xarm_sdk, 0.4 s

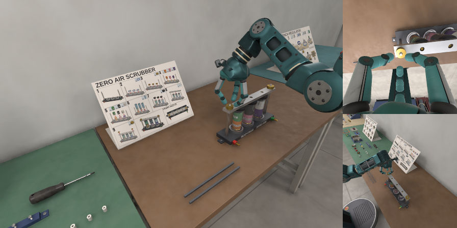R 497 -73 994, 0 0 -100, -60 -80 0, 31, tips 0 -25 152, 20 11 151, -20 12 151. Base. Camera 109 435 1336, 72 -44 -53, -56 -82 -8
arm.set_servo_cartesian([497.0, -73.2, 994.3, 179.9, -0.2, -37.1])
arm.set_gripper_position(177)
arm.move_thumb(0.0, -24.9, 151.7)
arm.move_index(19.6, 11.3, 151.4)
arm.move_middle(-20.3, 11.7, 151.3)
base.move(0.0, 0.0, 0.0)

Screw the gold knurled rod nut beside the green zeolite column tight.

arm.set_servo_cartesian([506.2, -77.9, 981.6, 180.2, 0.1, -10.7])
arm.set_gripper_position(205)
arm.move_thumb(0.0, -26.4, 152.2)
arm.move_index(22.7, 12.8, 152.7)
arm.move_middle(-22.5, 13.2, 152.5)
base.move(0.1, 0.0, 0.0)
